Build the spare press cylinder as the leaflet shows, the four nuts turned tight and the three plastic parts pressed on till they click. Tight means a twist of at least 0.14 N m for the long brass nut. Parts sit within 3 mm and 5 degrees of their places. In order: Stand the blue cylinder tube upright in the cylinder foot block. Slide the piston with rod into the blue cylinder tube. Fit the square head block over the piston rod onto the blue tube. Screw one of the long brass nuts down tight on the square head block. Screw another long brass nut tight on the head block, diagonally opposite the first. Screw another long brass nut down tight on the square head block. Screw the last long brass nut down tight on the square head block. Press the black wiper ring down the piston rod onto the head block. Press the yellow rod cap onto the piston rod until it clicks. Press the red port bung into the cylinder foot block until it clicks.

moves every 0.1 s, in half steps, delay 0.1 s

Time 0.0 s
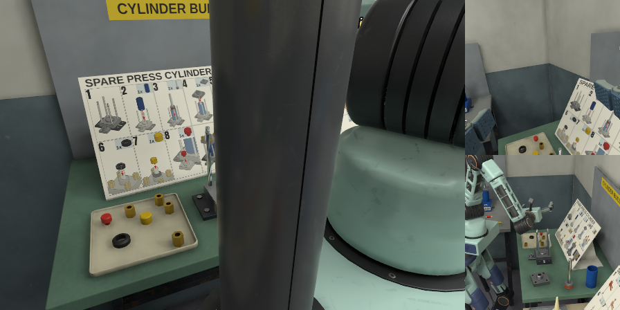C526 R513506391400507495493482598138e568433341

hold
B500499501
B499495505
B497490511
B496486516
B496481521
B495477525
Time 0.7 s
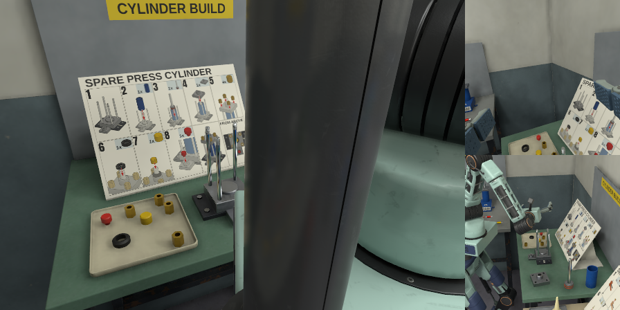C526 R514506389401507491490482598138e572433341

B494474529
B493471532
B493468536
B492465538
B492464539
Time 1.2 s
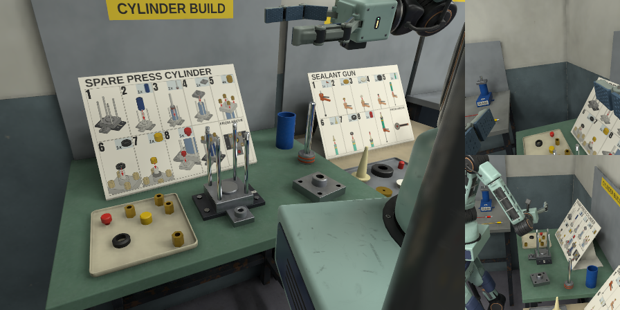C526 R519506382403507479478482596138e583433342

B492463541
B492463541
B492463541
B492464540
B492465539
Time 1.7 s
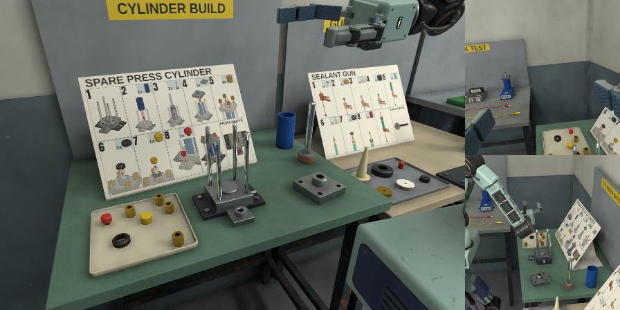C526 R527506374407507464463482591138e596433344

B493468536
B493470534
B494473529
B495477525
B496481521
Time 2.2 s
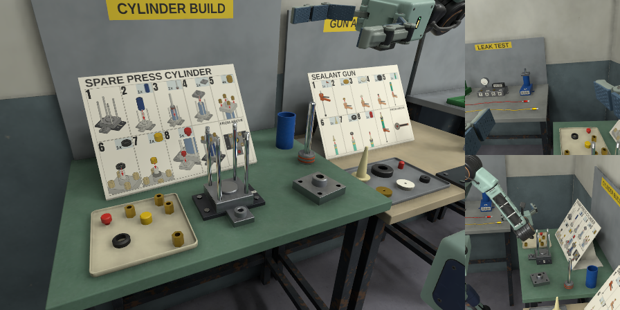C526 R534506368412507452452482586138e606433347

B496485517
B497489512
B499494506
hold
hold
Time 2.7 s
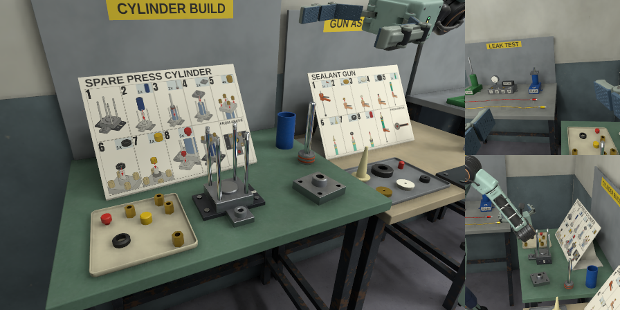C526 R537506367415507448448482583138e609433348

hold
hold
hold
R501512524503502492497
R501524548508504482492
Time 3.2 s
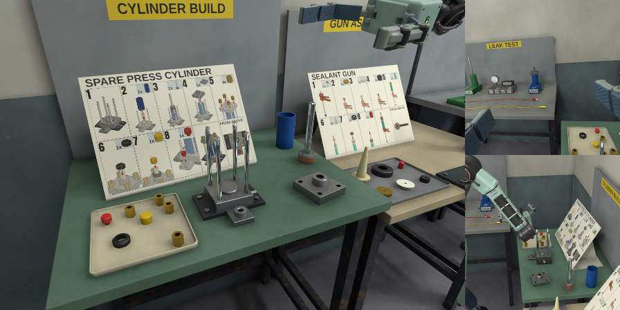C526 R537507369415510449448483584135e609433349

R502534569511504473500
R503542582512506469495
R503546588514506468500
R503546591515508467495
R503544588515508467500
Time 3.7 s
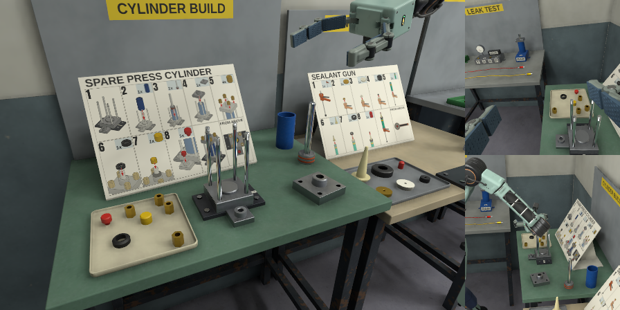C526 R538518391419539455447488584120e606436354

R503544588515508467496
R504546589514508465500
R504546589512508466495
R504546589515508467500
R503544588515506467495
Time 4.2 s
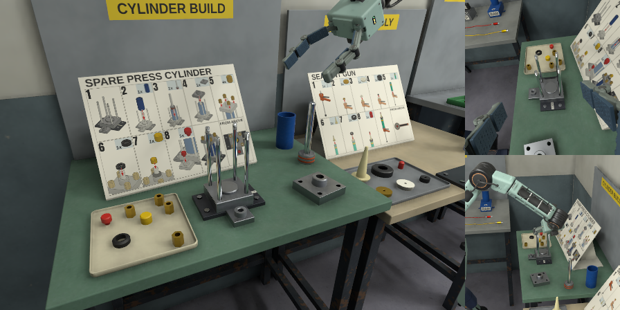C526 R539530415434567466450494586110e599442362

R503544588515506467500
R504546589515508467496
R506544588515508467500
R504544589515508467495
R504546589515506467500
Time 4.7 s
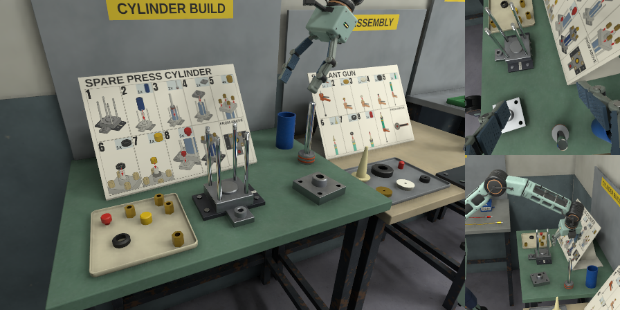C526 R540542440457588480453498588096e588453372

R504546589515506467495
R504544589515506467500
R504544586515506467496
R504538571514506474500
R503532552511504479500
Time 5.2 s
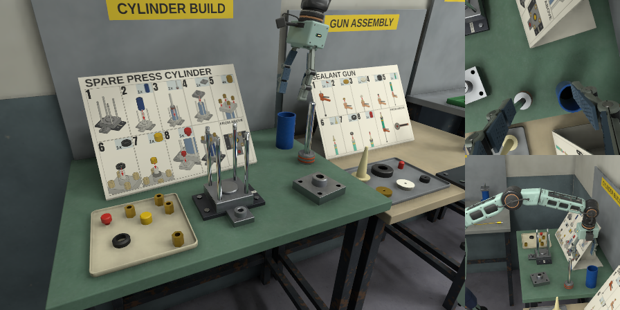C526 R541553463484598493457500590087e575476383

R504526545509504480500
R502530537509504483500
R499536520508502485500
R501530507506502489497
R500516503
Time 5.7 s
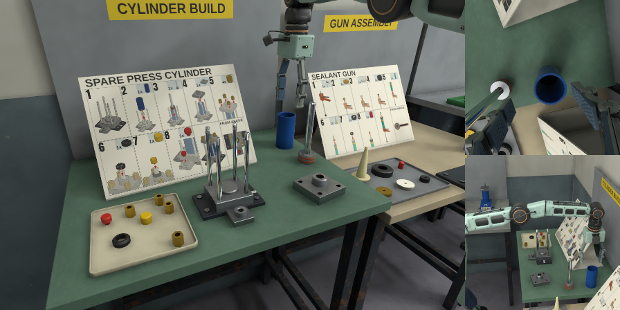C526 R542562470499600500460500592086e570493387

R501504501501500499500
hold
hold
hold
hold
R498512507e508570517
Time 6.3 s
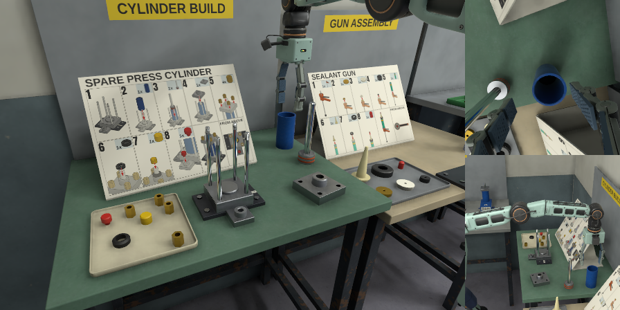C526 R542562470500600500460500592084e570492387

R498520510e512592519
R503520506e507552510
hold
hold
hold
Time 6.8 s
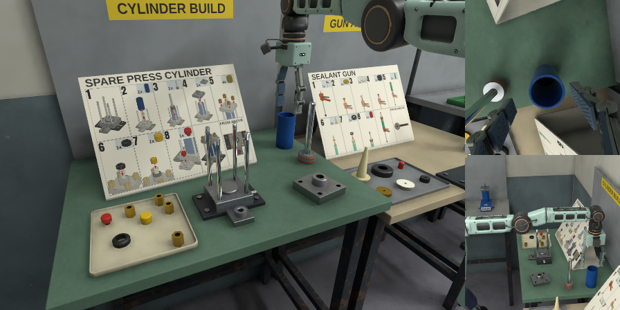C526 R542565472500600500460500592084e571504389

hold
R500500497e503514506
Re504532504 B501500500
R500502497 B502500500
R503500497 B502499500
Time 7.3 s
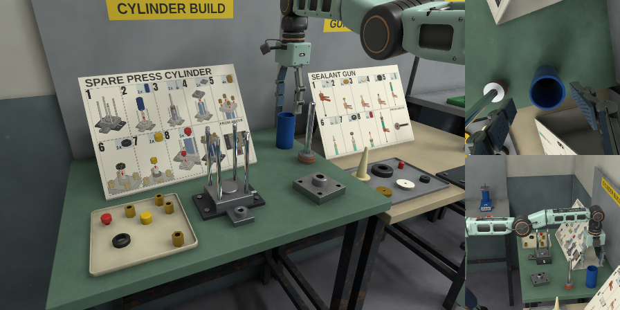C526 R541565472500600501460499592084e572509390

R502500496 B502499500
hold
hold
hold
R500500500500500500500
hold
